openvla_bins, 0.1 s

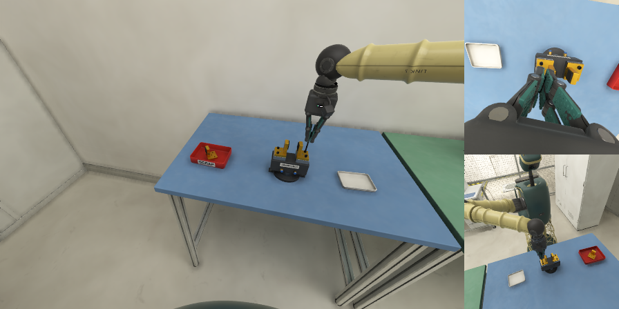R 274 -69 648, 1 78 63, -92 -25 31, 4. Base. Camera 550, 0 -78 -63

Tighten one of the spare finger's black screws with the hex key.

126 127 129 129 150 148 0 128 128 128
